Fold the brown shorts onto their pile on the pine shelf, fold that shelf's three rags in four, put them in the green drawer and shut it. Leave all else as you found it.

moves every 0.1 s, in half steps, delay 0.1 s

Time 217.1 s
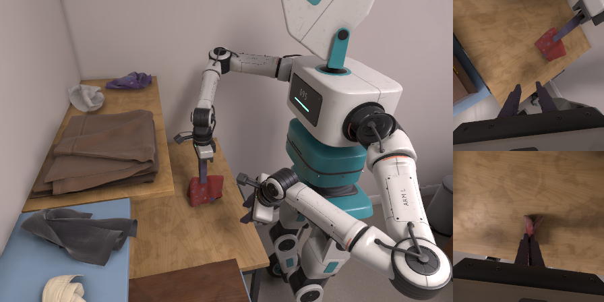C534 R483675465499600499472500596004e498581536 L519668414474585546517457589040e586610326

R507476535506502500500
R504482544506502500500
R504484551506502500500
R505488555506502502500
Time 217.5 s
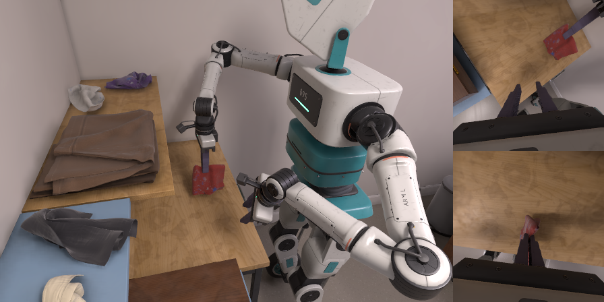C534 R485669474499600503473497596004e500577543 L520668414474585546517457589040e586610326

R503490561506502502500e519482543
R503492566507502501500
R505494565507502501500
R503498542
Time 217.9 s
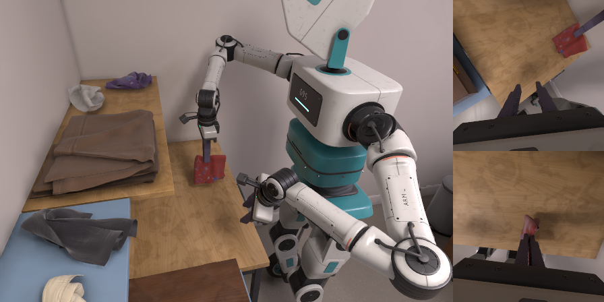C534 R486667487498600507475492597004e505575553 L520668414474585546517457589040e586610326

hold
hold
hold
hold
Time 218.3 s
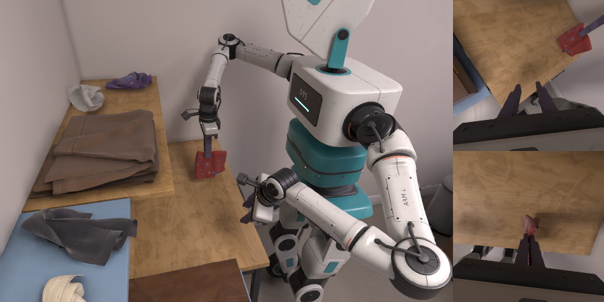C534 R486667491498600508475491596004e505575554 L519668414474585546517457589040e586610326

hold
hold
hold
hold
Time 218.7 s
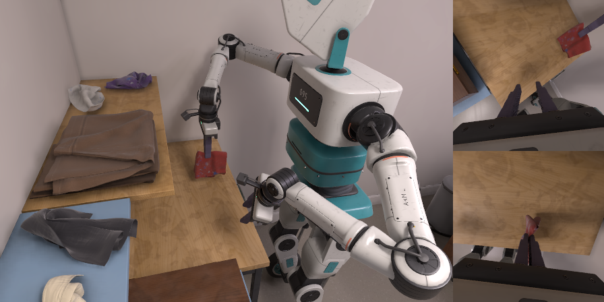C534 R486667491498600508475491597004e505575554 L520668414474585546517457589040e586610326

hold
hold
hold
hold
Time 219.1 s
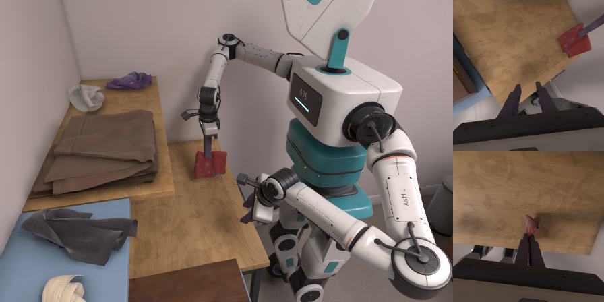C534 R486667491498600508475491597004e505575554 L519668414474585546517457589040e586610326

hold
hold
hold
hold
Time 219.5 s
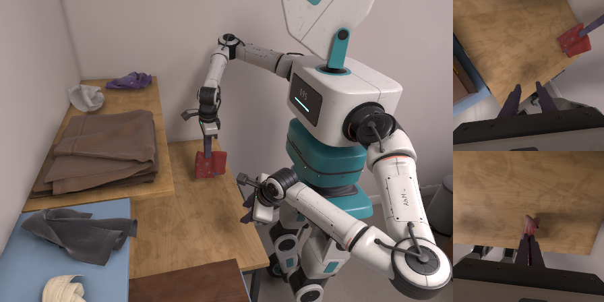C534 R486667491498600508475491597004e505575554 L519668414474585546517457589040e586610326

hold
hold
hold
hold
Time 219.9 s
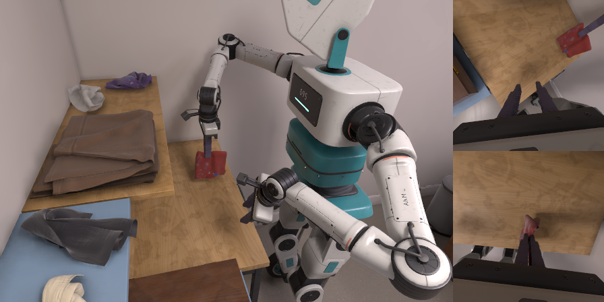C534 R486667491498600508475491597004e505575554 L519668414474585546517457589040e586610326

hold
hold
R497500521506500502500
R493500544512500505500
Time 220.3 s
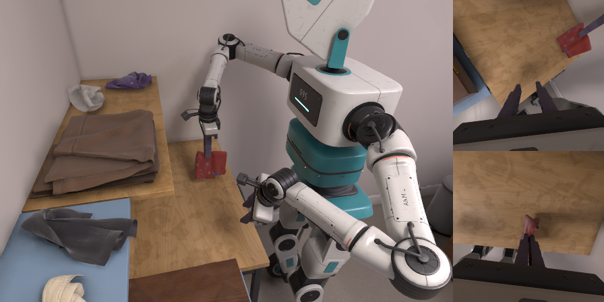C534 R486667491497600509475491596004e505575554 L519668414474585546517457589040e586610326

R494500553516500506500
R494502550516500506500
R494502550516500506500
R494502550516500506500
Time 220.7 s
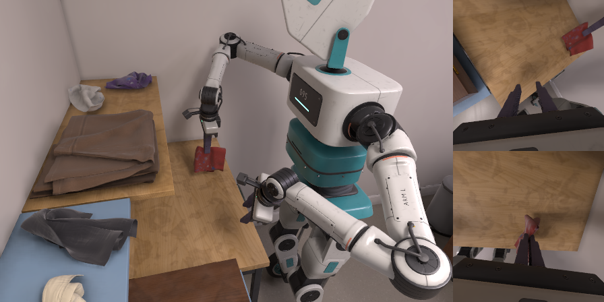C534 R484667502493598520476479595004e507574557 L519668414474585546517457589040e586610326

R494502550515500507500
R494502550516498506500e506492508
R495502549516498506500e505490504
R495502549516500506500e505500510
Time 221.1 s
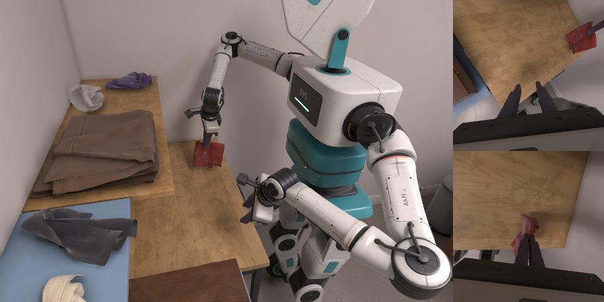C534 R483668514488594531476467591004e508573559 L520668414474585546517457589040e586611326

R495504549513500506500e508514518
R495506549513500506500e510520522
R494508553513498506500
R494512556513498506500e516520527
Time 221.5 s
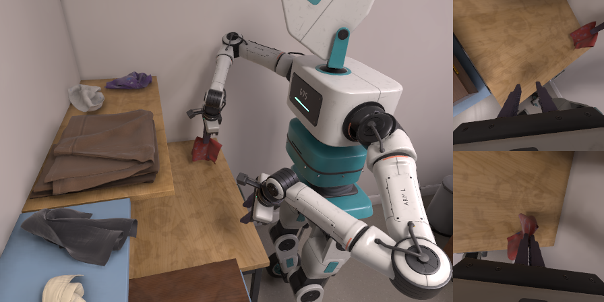C534 R482669524484590541478457587004e511576563 L520668414474585546517457589040e586610326

R495514554512500505500e516526527
R496518547512500505500e511522520
R497522531512498505500
R500526518512498505500
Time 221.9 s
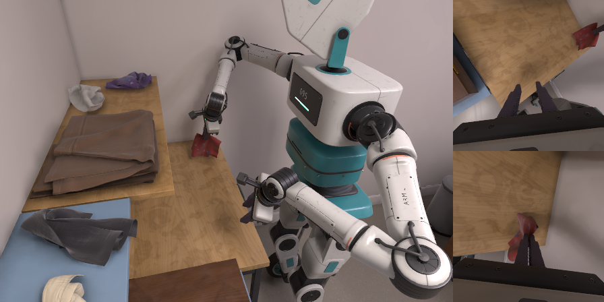C534 R481672536480585548479448583004e513581567 L519668414474585546517457589040e586610326

R500532503510500504500
R501542493509500502500
R503540484507500504500
R504536480507500504500
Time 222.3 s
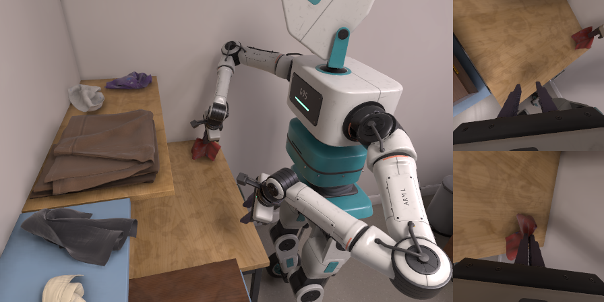C534 R481680536478581554480442579004e508586560 L520668414474585546517457589040e586610326

R507532474509500502500
R508530470510500501500
R508528467509500502500
R509528465510500504500
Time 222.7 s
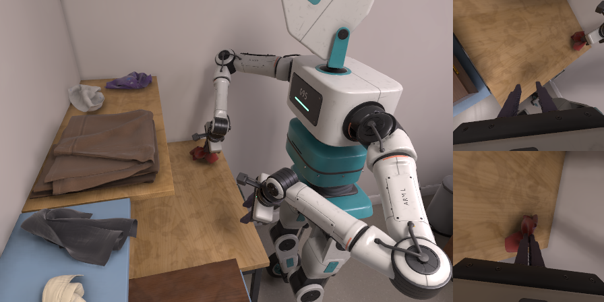C534 R482687530477577560481436574004e502593549 L519668414474585546517457589040e586610326

R510528467510500504500
R509528468509498502500
R508526467507498501500
R508526467509500502500
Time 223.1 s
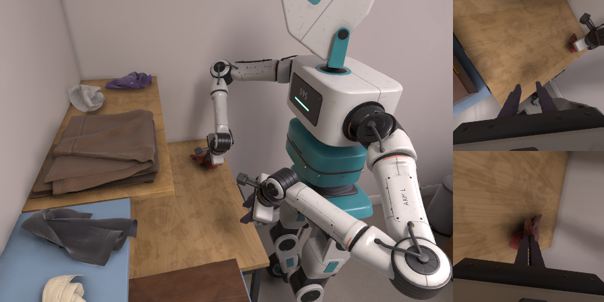C534 R484693522475571565482430569004e499600536 L519668414474585546517457589040e586610326

R509524465509500502500
R509522468507500501500
R506514481504500501500
hold
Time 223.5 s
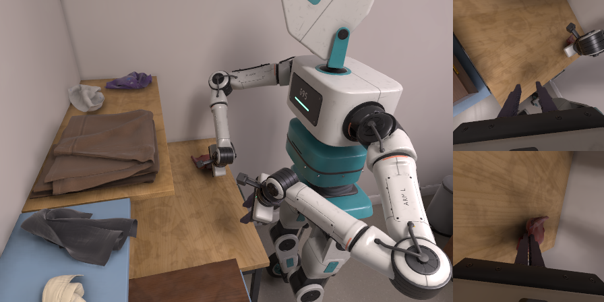C534 R486698515474567570483426565004e498607526 L519668414474585546517457589040e586610326

R500500500
hold
R500500500500500500520
R500498500
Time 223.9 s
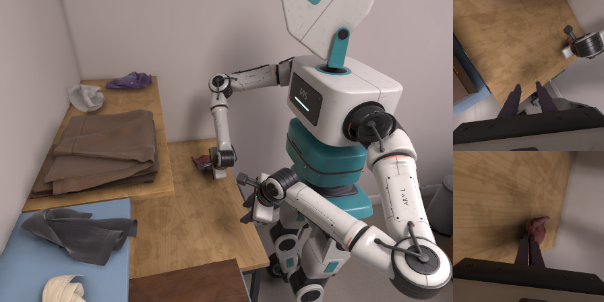C534 R486699515474567570484426565004e498607526 L519668414474585546517457589040e586610326

R499494502
hold
R501496496
R511480472e494488476
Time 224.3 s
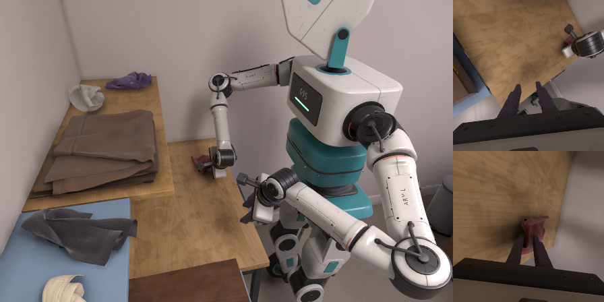C534 R486698515474567570484426565024e498606527 L520668414474585546517457589040e586610326

R518462449499500502500e493486465
R515452447492498501500e493476483
R507448458485494502503
R499444467479492503500
